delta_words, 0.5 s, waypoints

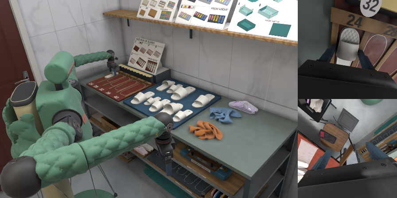R 10 768 797, 0 100 0, -23 0 97, 110. L -450 1009 2397, 0 100 -1, 68 0 -73, 71. Base. Camera 1043, -4 49 87, 100 8 0

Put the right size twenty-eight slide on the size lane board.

R right 0 L right 4 up 74 near 5 cw 1 B500500500
